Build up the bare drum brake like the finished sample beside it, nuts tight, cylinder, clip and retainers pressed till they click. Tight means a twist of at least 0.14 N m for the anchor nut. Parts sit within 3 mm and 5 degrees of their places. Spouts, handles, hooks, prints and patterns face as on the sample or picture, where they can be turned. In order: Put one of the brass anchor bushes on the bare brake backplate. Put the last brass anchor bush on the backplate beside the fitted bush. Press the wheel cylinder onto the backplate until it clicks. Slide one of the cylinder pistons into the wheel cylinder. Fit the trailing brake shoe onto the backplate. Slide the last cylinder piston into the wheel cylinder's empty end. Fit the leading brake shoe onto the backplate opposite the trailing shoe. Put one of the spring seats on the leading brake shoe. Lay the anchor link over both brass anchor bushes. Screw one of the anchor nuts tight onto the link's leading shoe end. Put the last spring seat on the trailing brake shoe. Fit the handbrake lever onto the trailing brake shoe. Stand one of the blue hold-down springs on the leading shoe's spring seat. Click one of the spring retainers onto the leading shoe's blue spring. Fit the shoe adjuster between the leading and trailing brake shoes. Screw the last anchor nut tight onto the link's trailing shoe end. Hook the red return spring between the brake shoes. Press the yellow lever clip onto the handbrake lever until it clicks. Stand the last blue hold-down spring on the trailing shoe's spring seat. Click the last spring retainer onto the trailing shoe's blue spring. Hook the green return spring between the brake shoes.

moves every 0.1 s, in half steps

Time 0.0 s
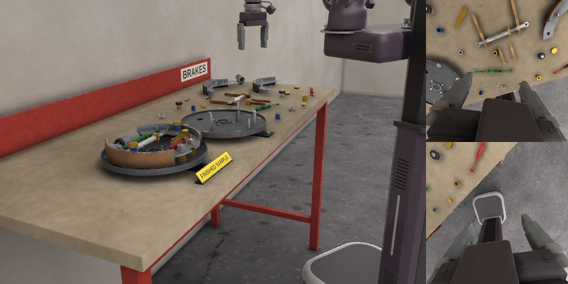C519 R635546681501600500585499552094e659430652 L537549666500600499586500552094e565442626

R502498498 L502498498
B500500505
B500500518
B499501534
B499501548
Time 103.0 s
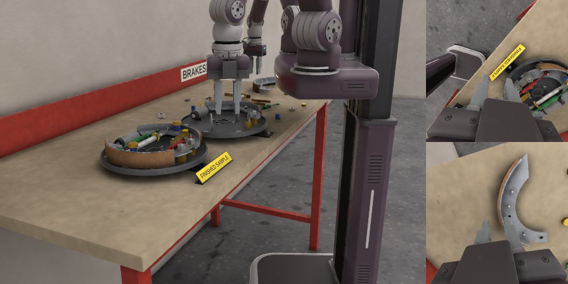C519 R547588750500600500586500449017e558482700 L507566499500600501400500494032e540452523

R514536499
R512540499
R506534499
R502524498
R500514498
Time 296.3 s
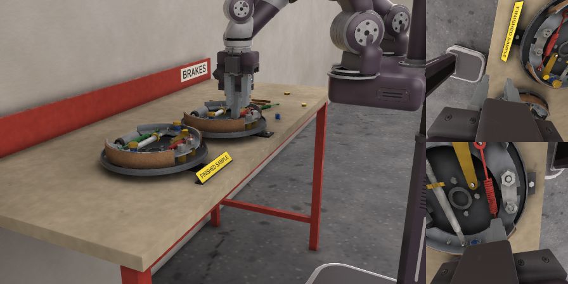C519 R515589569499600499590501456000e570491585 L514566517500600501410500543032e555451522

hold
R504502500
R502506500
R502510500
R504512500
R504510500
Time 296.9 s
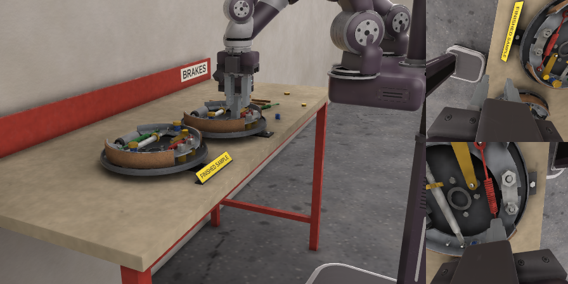C519 R515590569499600499590501456000e570492585 L515566517500600501410500543032e555451522

R504514500
R504518500
R504518502
R504520502
R504524502
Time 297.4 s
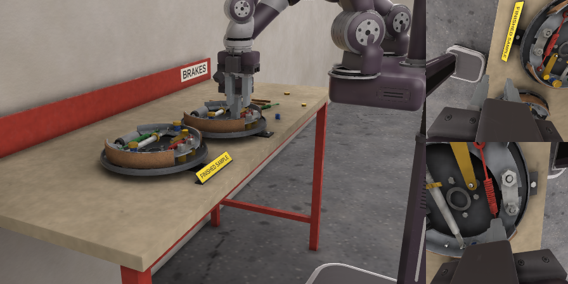C519 R515591569498600499590501456000e570493585 L515566517500600501410500543032e555451522

R504526502
hold
hold
R506488505498500500500
R511456513498496502500
R528448539498486504500
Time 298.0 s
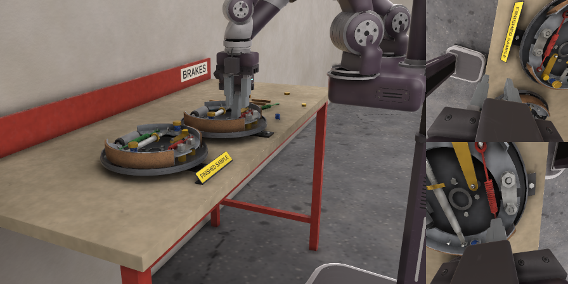C519 R515587570498600499590501457000e572488586 L514566517500600501410500543032e555452522

R554468567500474502540
R566484583502466500500
R572494591502464500500
R571500593502464500500
R571504595504462498500
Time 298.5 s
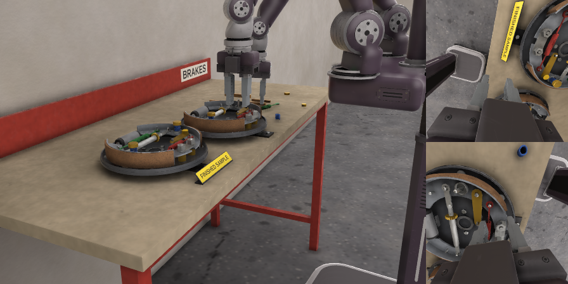C519 R533583591497600498599503486040e581473599 L514566517500600501410500543032e555452522

R573504595504462498500
R573506593502464500500
R573508593502464500500
R573508595504462498500
R573510595504462498500
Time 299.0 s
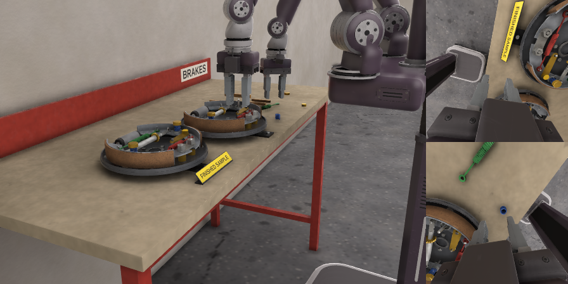C519 R553585617498600498598502522040e589467613 L514566517500600501410500543032e555452522

R573512595502464498500
R573512595502464498500
R573510595504462500500
R573508595504462500500
R573508593502464498500
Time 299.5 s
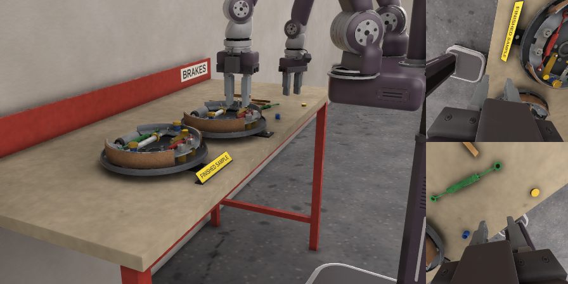C519 R572588642498600498584503554040e597466630 L514566517500600501410500543032e555452522

R568510589502464498500
R563512580504466498500
R547512559504478498500
R531512537502488498500
R516506520502494500500
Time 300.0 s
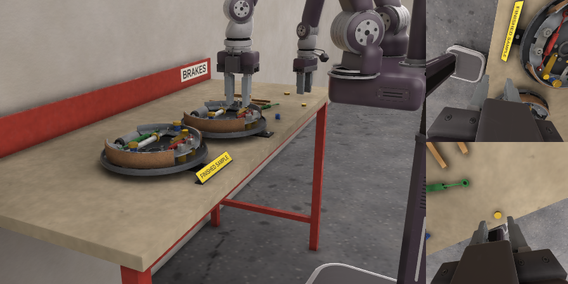C519 R587591660499600498568502573040e604468643 L515566517500600501410500543032e555452522

hold
hold
hold
hold
hold
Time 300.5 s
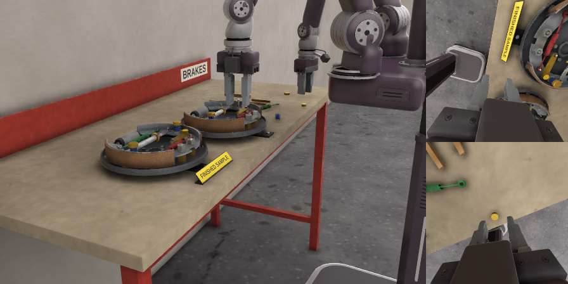C519 R587591661499600499567502574040e605469643 L514566517500600501410500543032e555452522

R500500498
hold
hold
hold
R502518496500500498494
R501536492502500498500
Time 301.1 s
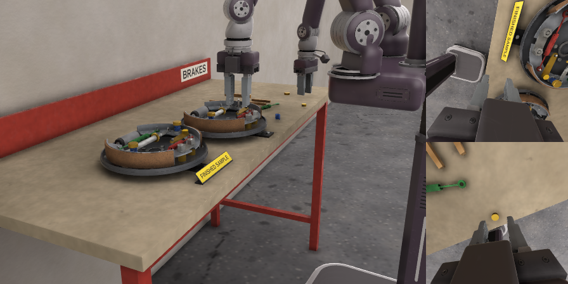C519 R587592660499600499567502574040e604470644 L514566517500600501410500543032e555452522

R501540490
R501538492502500500500
R502530496
R502518498
hold
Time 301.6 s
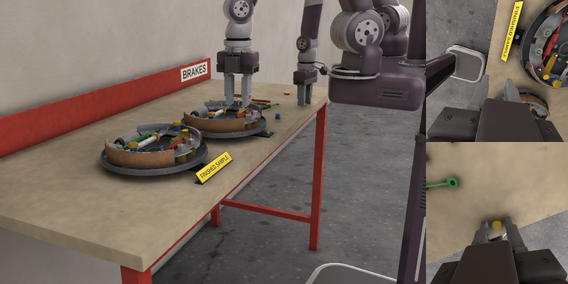C519 R587603659500600500567500574034e599477646 L514566517500600501410500543032e555452522

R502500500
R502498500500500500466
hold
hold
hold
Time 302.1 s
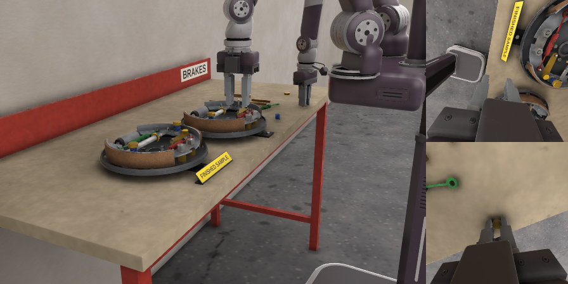C519 R587603659500600500567500574016e599477646 L514566517500600501410500543032e555452522

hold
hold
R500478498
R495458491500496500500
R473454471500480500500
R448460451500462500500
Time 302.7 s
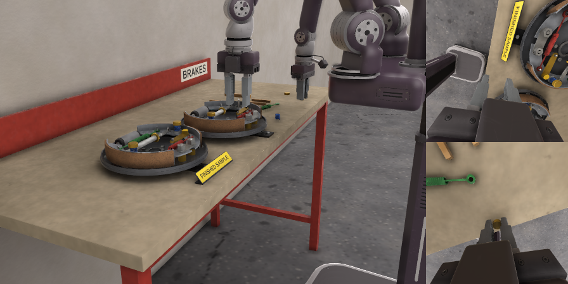C519 R582595655500600501559499581017e600472641 L515566517500600501410500543032e555452522

R430472433498450500500
R419480424498444500500
R415482422498442500500
R415480420498442502500
R417478420498442502500
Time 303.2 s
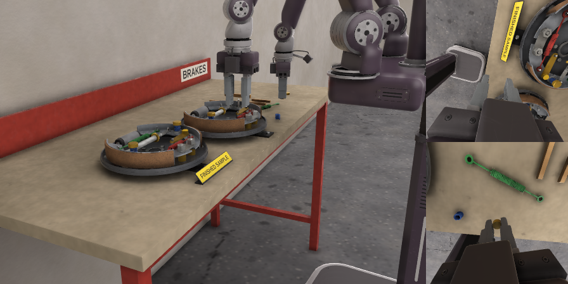C519 R559589635501600501510499599016e590469625 L514566517500600501410500543032e555452522

R417476422498442502500
R417474422498442502500
R417474422498442502500
R417476422498442502500
R421478424498444502500
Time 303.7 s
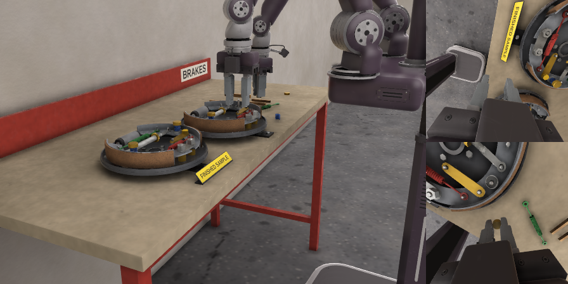C519 R536582614501600501456499590016e583472611 L514566517500600501410500543032e555452522

R434486437498452502500
R450498453498462500500
R469516471498478502500
R487528487500492502500
R498520496
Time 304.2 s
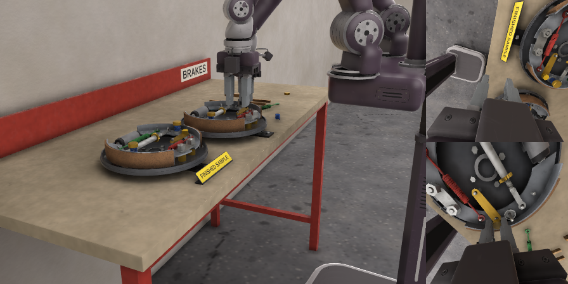C519 R526585605501600500437500577016e576479605 L514566517500600501410500543032e555451522

hold
hold
hold
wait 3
R504500500500498500500
hold
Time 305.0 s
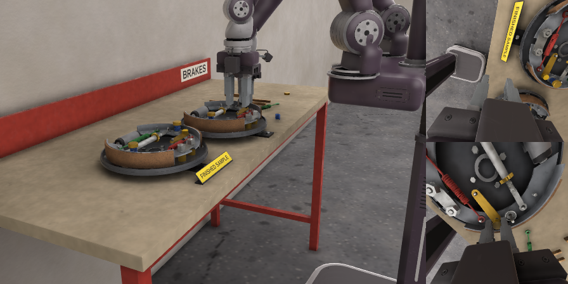C519 R526586605501600500436500577016e576479605 L514566517500600501410500543032e555451522

hold
R502500500
R502506500
R504508500
R504508500
R502510500
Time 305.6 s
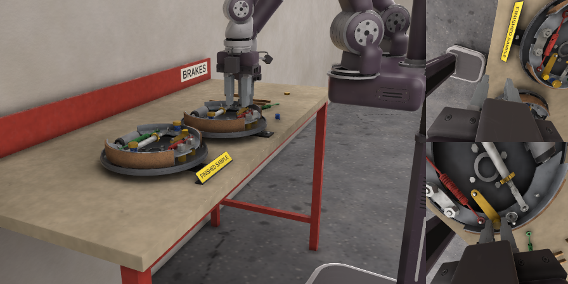C519 R526587605501600500436500577016e575480605 L514566517500600501410500543032e555451522

R502510500
R504510500
R504514502
R502514502
R502518502
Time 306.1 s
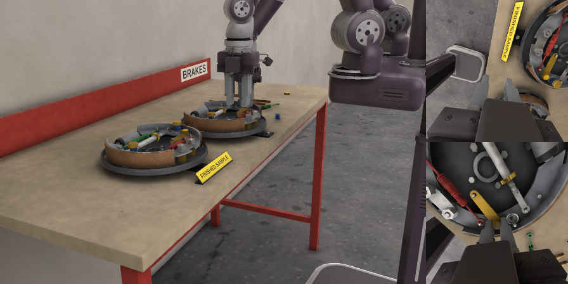C519 R526589605500600500436500577016e574482605 L515566517500600501410500543032e555452522

R502520502
hold
hold
R502510502
R502502502
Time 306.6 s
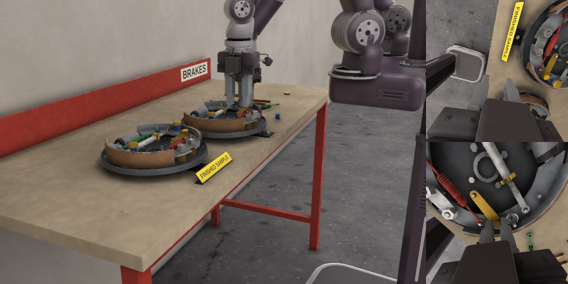C519 R526589605500600500436500577016e574482605 L515566517500600501410500543032e555452522

R502500502
R502500500500500502510
R502500500500500502505
R504496500
R504484500
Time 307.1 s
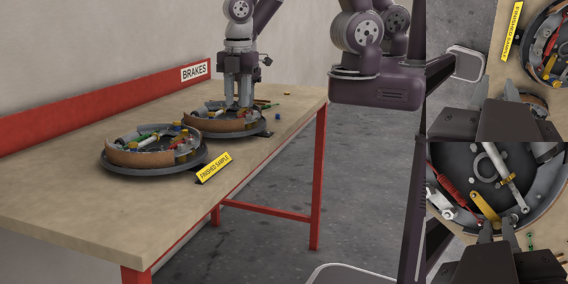C519 R526589605500600500436500577021e574481605 L514566517500600501410500543032e555452522

R504474500500500498500
R502480500
hold
hold
hold
R504498502500500500479
